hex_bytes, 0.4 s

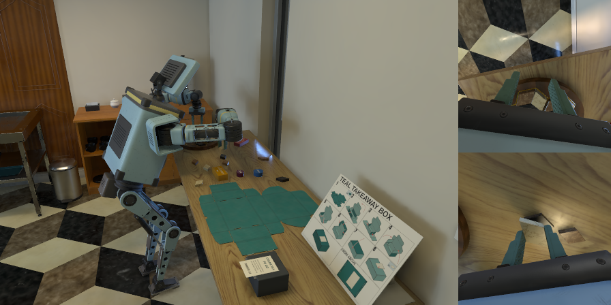R -39 806 1941, 0 100 -1, 74 0 -67, 35. L -229 793 2344, -1 100 0, 99 1 -16, 52. Base. Camera 880, 0 40 92, 100 0 0

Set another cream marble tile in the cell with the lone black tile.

90E3528017F080E542C5980080080080080080087F800800800
